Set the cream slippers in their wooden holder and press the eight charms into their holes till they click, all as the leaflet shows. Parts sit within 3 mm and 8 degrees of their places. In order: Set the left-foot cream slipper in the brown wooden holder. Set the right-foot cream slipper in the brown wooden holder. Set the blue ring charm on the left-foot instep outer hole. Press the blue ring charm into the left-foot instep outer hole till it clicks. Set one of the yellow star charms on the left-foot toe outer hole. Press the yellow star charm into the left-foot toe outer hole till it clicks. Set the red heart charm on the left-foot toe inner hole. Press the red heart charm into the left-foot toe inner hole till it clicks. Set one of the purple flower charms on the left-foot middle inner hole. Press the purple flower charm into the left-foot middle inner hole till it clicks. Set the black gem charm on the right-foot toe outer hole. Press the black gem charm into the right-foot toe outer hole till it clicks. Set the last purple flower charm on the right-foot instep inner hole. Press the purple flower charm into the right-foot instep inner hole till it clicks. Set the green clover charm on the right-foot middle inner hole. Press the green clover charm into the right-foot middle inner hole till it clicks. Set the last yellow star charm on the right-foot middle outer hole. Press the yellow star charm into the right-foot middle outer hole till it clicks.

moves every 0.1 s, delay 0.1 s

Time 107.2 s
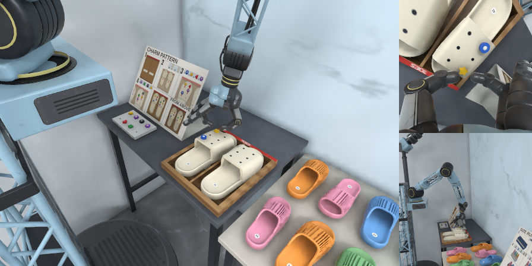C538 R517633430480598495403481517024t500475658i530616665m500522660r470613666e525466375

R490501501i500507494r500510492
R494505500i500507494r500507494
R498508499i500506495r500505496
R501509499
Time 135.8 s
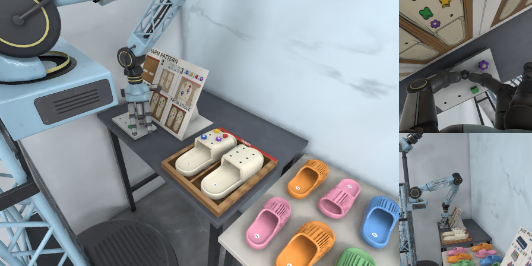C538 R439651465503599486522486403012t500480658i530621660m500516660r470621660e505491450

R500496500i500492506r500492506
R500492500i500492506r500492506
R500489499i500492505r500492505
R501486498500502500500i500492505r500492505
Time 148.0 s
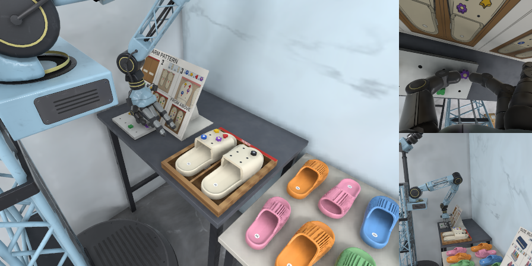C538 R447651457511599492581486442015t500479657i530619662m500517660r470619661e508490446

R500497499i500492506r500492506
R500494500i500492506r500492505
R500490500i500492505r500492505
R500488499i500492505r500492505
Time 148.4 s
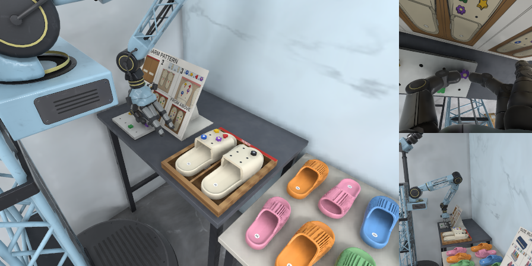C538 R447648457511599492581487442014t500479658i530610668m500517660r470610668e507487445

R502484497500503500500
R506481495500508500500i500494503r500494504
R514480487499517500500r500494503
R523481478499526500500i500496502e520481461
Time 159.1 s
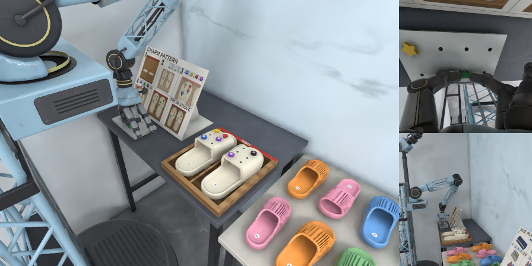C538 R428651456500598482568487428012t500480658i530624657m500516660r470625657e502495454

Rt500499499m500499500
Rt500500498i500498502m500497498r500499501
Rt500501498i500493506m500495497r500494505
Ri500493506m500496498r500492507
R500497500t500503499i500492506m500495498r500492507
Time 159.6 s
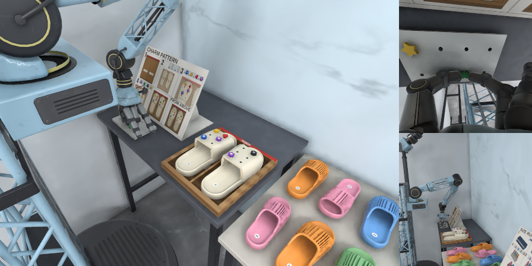C538 R428651456500598482568487428011t500480657i530621660m500515660r470621660e502495454

R500494500i500492506r500492506
R500490500i500492506
R501488499500501500500i500492505r500495503
R504484497500504500500i500492505r500495504
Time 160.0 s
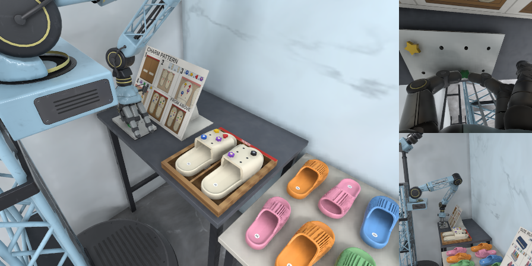C538 R428648456500598482568487428011t500480658i530611667m500515660r470612667e502491452

R508482495500509500500i500493504r500494504
R518481491500518500500i500493504
R527482485500527500500r500499500e527481457
R533485482500533500500i500496502r500499500e531482448
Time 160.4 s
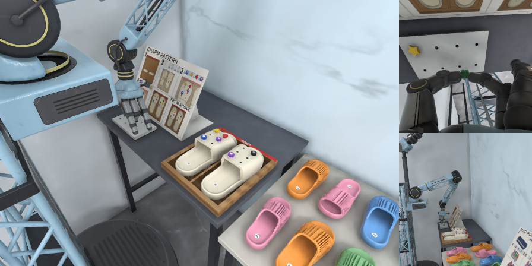C538 R434640453497598483551487415011t500480658i530603672m500515660r470606671e509482440

R536488480500536499500r500498501e529484445
R537490480499536499500r500496502
R539491479499536499500
R540492478499536498500r500496502
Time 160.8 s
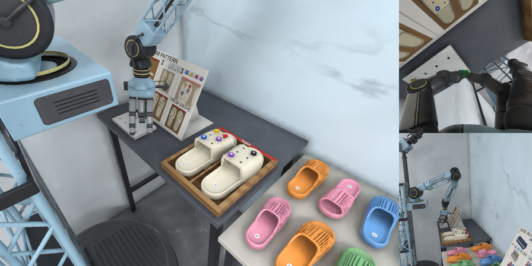C538 R449635444490598486500486401011t500480658i530600674m500515660r470604672e520474415

R541492478499536498500e514483443
R542491478499536498500e511483441
R544491477499536498500
R544492477499536498500
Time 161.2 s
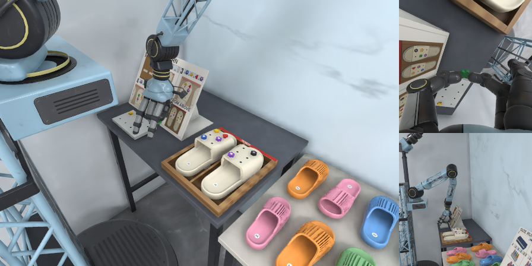C538 R467631434486599492447485417011t500480658i530600674m500515660r470601673e524466390

R545492477499535497500
R546493477498535497500e496484453
R546494477499536498500
R546494477499536498500
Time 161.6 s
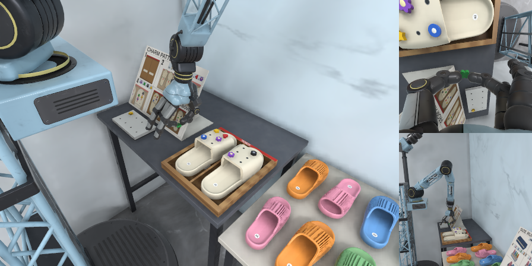C538 R487628424486599497411486457011t500480658i530600674m500515660r470601673e522460369

R546495477499536498500
R546496478499536498500
R547496478499536498500
R546497478499536499500e494497470
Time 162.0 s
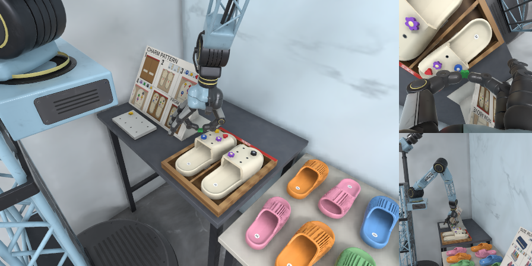C538 R507626414489599503401488512011t500480658i530600674m500515660r470601673e518455354

R545498478499535499500
R544500478500534500500
R541503480500532500500
R532508485500525500500
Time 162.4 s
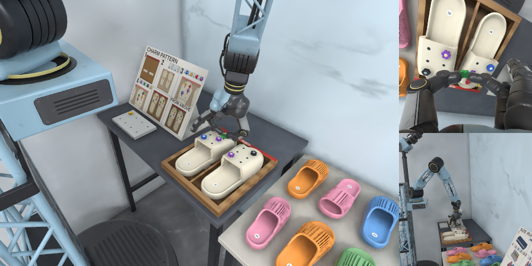C538 R527625404491599507421489561011t500480658i530600674m500515660r470601673e516456343

R522511490500517499500
R511507495500508499500
hold
hold
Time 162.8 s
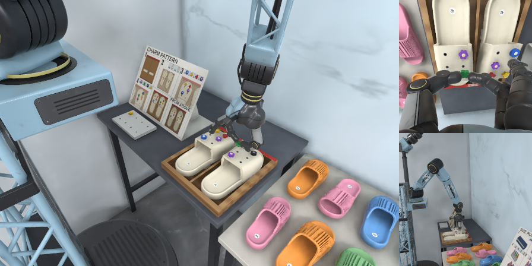C538 R535629401493599509436489576011t500480658i530600674m500515660r470601674e518458342

hold
R500505501500500500500
R499509500
R499510500
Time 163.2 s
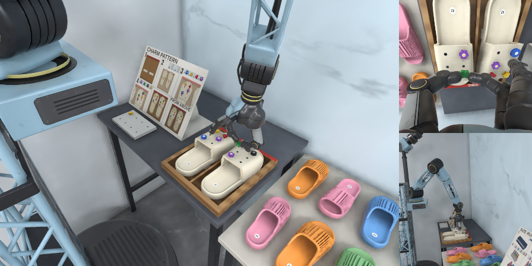C538 R535630401493599509436489576011t500480658i530600674m500515660r470601674e519459343

R500508501500499500500
R499507500
R499507499
R499506499
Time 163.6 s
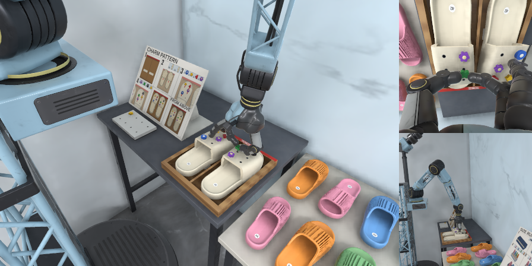C538 R535634400493599509436489576011t500480658i530600674m500515660r470601674e520462345

R499504500
R499502500
hold
hold
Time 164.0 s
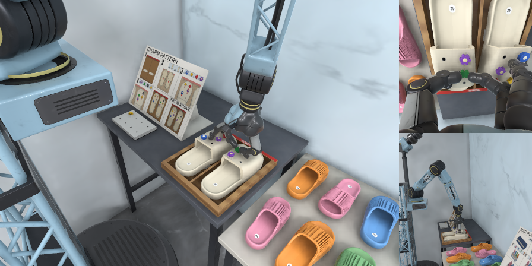C538 R534635400493599509436489576011t500480658i530600674m500515660r470601674e521462346

Rt500502500m500496498
R500499500t500501500m500499499
Rt500499500m500501500
R500499500
R499495501t500498500m500502500
R498492503t500496500i500509495m500505500r500509495
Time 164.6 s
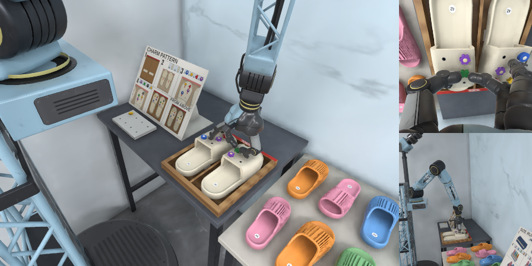C538 R534635400493599509436489576012t500480658i530600674m500516660r470601674e520462345

R494493507t500494500i500515491m500508500r500516490
R491498510t500496500i500516490r500516489
R492503508i500515489m500504500r500514490
R495505504i500511492r500510492
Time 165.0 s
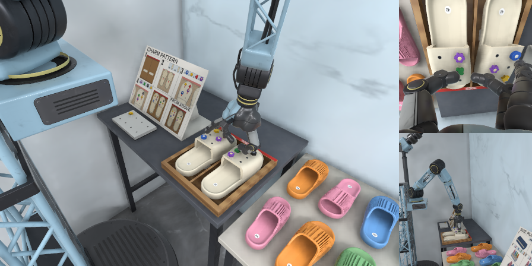C538 R532633404493599509436489576024t500475658i530615665m500523660r470616664e520460349

R498507500i500507494
R500509498i500504497r500502498
R501510498r500503497
R501511498i500501499
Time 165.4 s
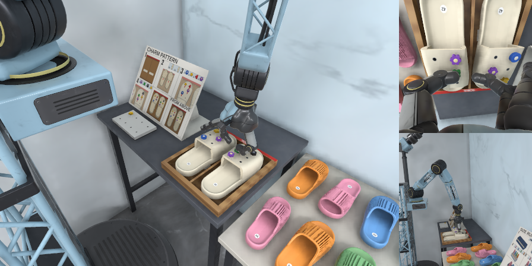C538 R531635403493599508436489576023t500476655i530624657m500523660r470622660e521461351

R500510499t500497504r500504496
Rt500495506
Rt500494507r500504496
Rt500492508r500503497
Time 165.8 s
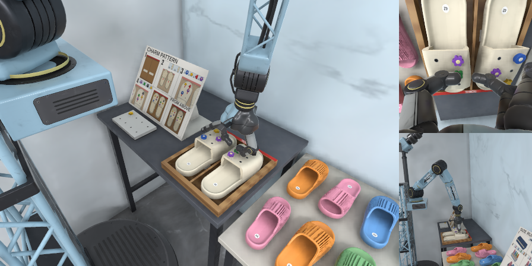C538 R532636403494600508436490576021t500479653i530624657m500523660r470622660e521461352

R499506501t500491509
R497500504t500490510
R495493506t500490510
R492488506501498502500t500491508r500503497
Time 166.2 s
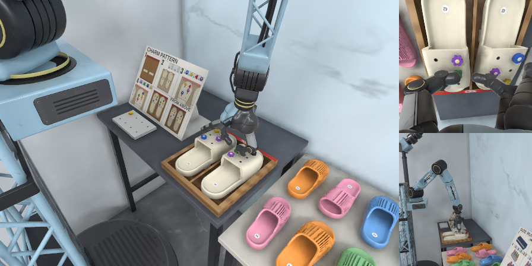C538 R531634404494600508436490576025t500475658i530624657m500523660r470621660e520459353

R487484506501494502500t500494505e494494487
R474485512500485501500t500501499e495491498
R460489519499478502500t500505495r500503497e498492514
R451495524499473502500e501496526
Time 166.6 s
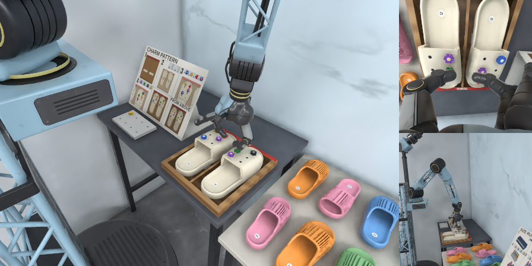C538 R522628408491599507425489565030t500469663i530624657m500523660r470620661e518456353

R448498525499471502500r500503497
R447500526499470503500t500502498r500503497
R447501527499469503500r500506494
R447502528500468503500
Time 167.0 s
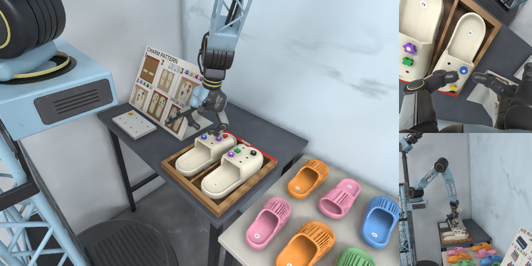C538 R500627419486599500404487526026t500474658i530624657m500523660r470618663e520456370

R448502529500468503500r500507494e504511544
R449503530500468502500e503514547
R449504532501468502500r500503497
R450506534501467502500r500503497
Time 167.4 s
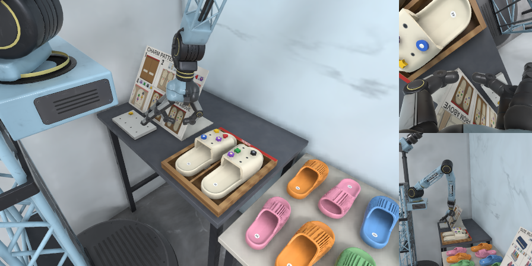C538 R477629432485599493404484477025t500474658i530624657m500523660r470623659e521462391

R452507535501467502500r500503497
R453508536501467502500r500503497
R454509538502467501500r500505496e486524560
R455511539502467501500e482525560
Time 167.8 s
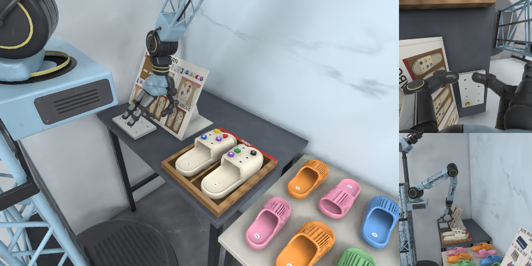C538 R456632448488598487428482433025t500474658i530624657m500523660r470621660e517471418

R456511540501467501500e478525559
R457512540501467500500e473524558
R458512541502467500500e469523555
R461514540502468499500e467522551
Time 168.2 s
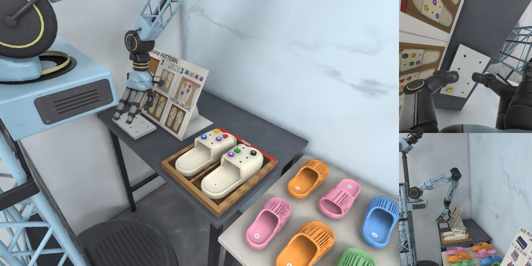C538 R438637466495599484471483406025t500474658i530624657m500523660r470623658e505481444

R465515537502471499500e466522546
R473516528502479499500e474520534
R483515519502487500500
R493510508501494500500
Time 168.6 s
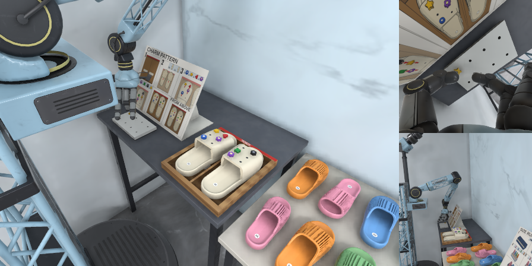C538 R424644480502599485508485402025t500474658i530624657m500523660r470624658e494491460

R498503502
hold
hold
R500504500
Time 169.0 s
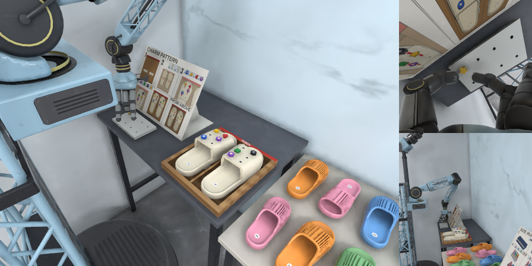C538 R423646482502599486512485402025t500474658i530624657m500523660r470624658e493491461

R500508500501500501500
R500509500
R501509500
R500507500
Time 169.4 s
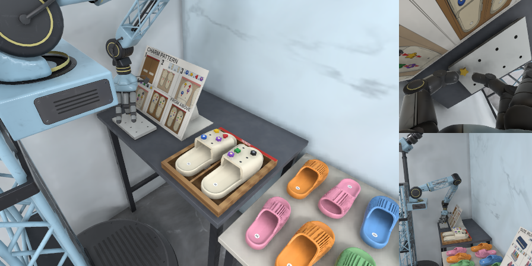C538 R423649482501599486512486402025t500474658i530624657m500523660r470624658e494494462

R500505500
hold
R500501500
hold
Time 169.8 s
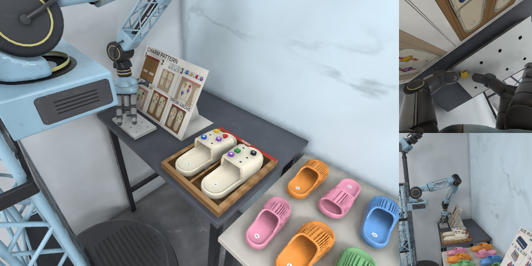C538 R423651482501599486512486402025t500474658i530624657m500523660r470624658e494495462

hold
Rt500501500m500498500r500501499
Rt500505500m500495500
hold
Rm500495500
Rt500503500m500495500
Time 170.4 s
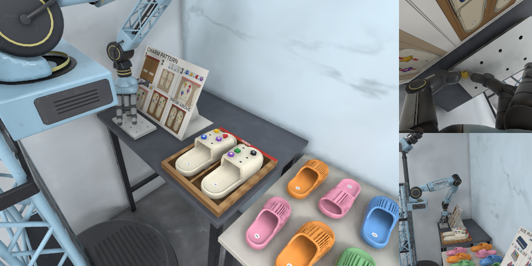C538 R423651482501599486512486402016t500478658i530624657m500519660r470623659e494496462

Rt500503500m500495500
Rt500503500
Rt500500499i500499501m500497498
Rt500501498i500493506m500495497r500498502
Rr500494505
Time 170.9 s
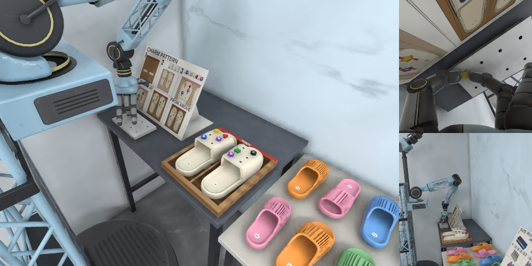C538 R423651482501599486512486402014t500479658i530623658m500517660r470622659e494495462

Rt500503498i500492506m500494497r500492506
R500497500t500504499i500492506r500493505
R500494500i500492506r500496503
R500490499i500492505
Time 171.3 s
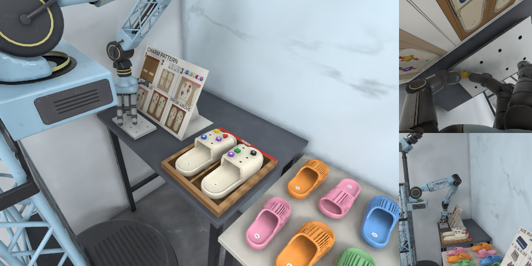C538 R423650482501599487512486402014t500479658i530613666m500516660r470609670e494494462

R501488498i500492505r500502498
R504484496500502500500i500493504
R509480492500507501500i500492504
R519478481499517501500
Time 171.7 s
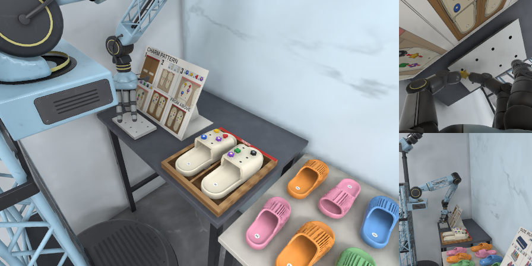C538 R425643480500599487507487401014t500479658i530604672m500516660r470606672e496488457

R530479470499526501500
R538482463498532501500e534476451
R542485460497535500500e534478446
R544487459497536499500e530478444
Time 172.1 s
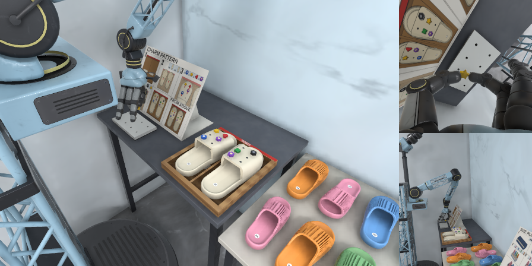C538 R440635465493599486463484409014t500479658i530600673m500516660r470605672e509477437

R544489460497536499500
R546490461497536499500
R547491462497536498500
R547491463497536498500
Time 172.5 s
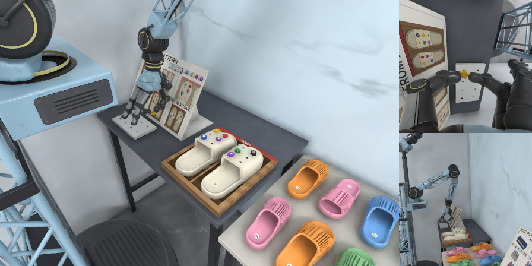C538 R459630448488598488420483443014t500479658i530600673m500516660r470605672e517467412

R548492463497536498500e509481443
R549494464496536497500e506483446
R549495465496536497500e502484450
R550495467497536497500e499485453
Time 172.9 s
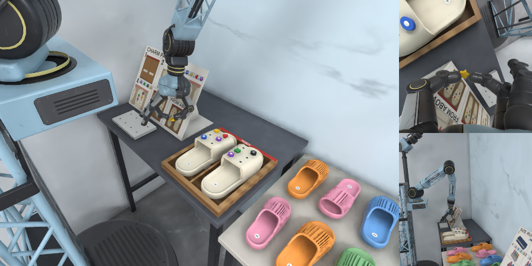C538 R480627432485598490401485495014t500479658i530600673m500516660r470605672e519458388

R550496467497535496500e498487457
R551498467496535496500
R551498468497536497500
R552498469498536497500
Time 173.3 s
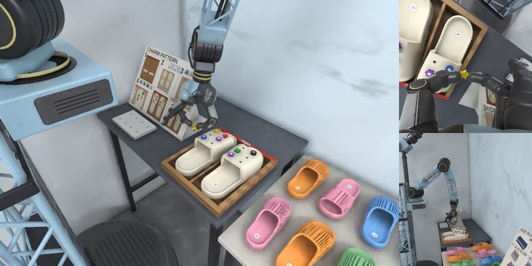C538 R502626417485599494413490549014t500479658i530600673m500516660r470605672e518454369

R551498469498536496500
R551499469498537496500
R551499470499537497500
R551500470500535498500e499504468
